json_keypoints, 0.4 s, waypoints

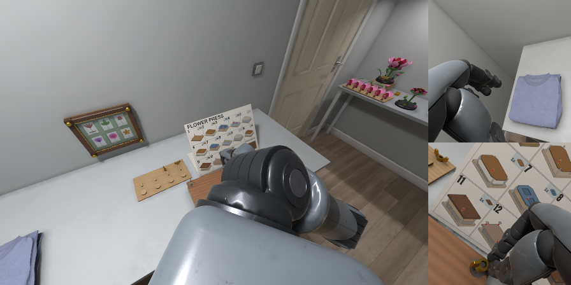R 205 -590 88, 2 -2 -100, 75 -66 3, 0, tips 16 36 123, 24 49 124, 6 45 64, -14 42 57. L 496 162 578, 0 0 -100, -100 0 0, 96, tips 17 13 122, 29 -106 123, 6 -107 125, -18 -107 121. Base. Head -70 45. Camera 78 -76 773, 25 -67 -70, -94 -35 0
{"right": {"points": [202.5, -587.3, 207.5, 197.5, -583.3, 87.3, 212.6, -596.5, 87.9], "thumb": [16.2, 35.9, 123.4], "index": [23.6, 48.6, 124.2], "middle": [5.6, 45.0, 63.5], "ring": [-13.5, 42.4, 56.6]}, "left": {"points": [496.3, 162.6, 697.6, 438.4, 162.5, 577.6, 554.4, 162.5, 577.6], "thumb": [16.9, 12.7, 121.9], "index": [29.1, -106.0, 123.5], "middle": [5.6, -106.9, 124.6], "ring": [-18.0, -107.0, 121.0]}, "base": [0.0, 0.0, 0.000], "head": [-1.216, 0.778]}

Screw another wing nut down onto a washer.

{"right": {"points": [196.1, -581.4, 207.5, 191.0, -577.2, 87.3, 206.1, -590.4, 87.8], "thumb": [16.2, 35.1, 123.4], "index": [23.6, 49.6, 124.2], "middle": [5.6, 45.1, 63.5], "ring": [-13.4, 42.5, 56.5]}, "left": {"points": [497.6, 162.5, 698.1, 439.5, 162.4, 578.1, 555.5, 162.5, 578.1]}, "head": [-1.215, 0.777]}
